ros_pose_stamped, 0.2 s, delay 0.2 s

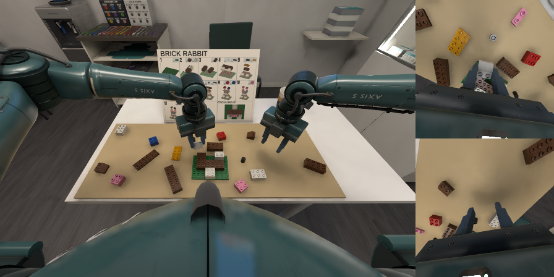R 423 -217 821, 0 0 -100, -70 -71 0, 46. L 441 37 808, 0 0 -100, 40 -92 0, 31. Base. Head 0 49. Camera 107 0 1213, 66 0 -75, 0 -100 0
right_pose: {position: {x: 0.4228, y: -0.2167, z: 0.8207}, orientation: {x: 0.925, y: -0.379, z: -0.001, w: 0.000}}
right_gripper: {position: 0.0456}
left_pose: {position: {x: 0.4415, y: 0.0370, z: 0.8075}, orientation: {x: 0.979, y: 0.203, z: 0.002, w: 0.000}}
left_gripper: {position: 0.0306}
base: {forward: 0.0000, left: 0.0000, turn_left: 0.000}
head: {pan: 0.001, tilt: 0.855}

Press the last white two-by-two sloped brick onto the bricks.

right_pose: {position: {x: 0.4228, y: -0.2167, z: 0.8207}, orientation: {x: 0.925, y: -0.379, z: 0.000, w: 0.002}}
left_pose: {position: {x: 0.4123, y: 0.0240, z: 0.8004}, orientation: {x: 1.000, y: 0.005, z: -0.001, w: 0.000}}
left_gripper: {position: 0.0000}
head: {pan: 0.000, tilt: 0.855}
